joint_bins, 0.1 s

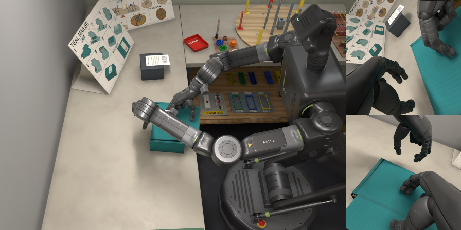R joints 64 20 -53 112 35 -95 74, 508 2 854, -4 33 -94, 100 -5 -6, 62, tips 15 8 124, 24 85 125, 6 86 126, -10 40 66, -21 39 59. L joints 88 13 -65 48 96 -71 -60, 661 28 862, 15 -3 -99, -6 100 -4, 43, tips 15 -18 124, 24 -76 125, 6 -75 125, -10 -40 66, -21 -39 60. Torso joints 190. Base. Camera 572 926 1922, -2 -66 -75, -100 0 2

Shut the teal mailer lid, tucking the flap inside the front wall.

124 130 121 136 112 131 132 178 128 128 128 128 129 128 128 129 128 128 128 128 128 128 128 123 127 127 130 125 133 129 113 128 128 128 128 128 128 128 128 128 128 128 128 128 128 128 128 128 128 128
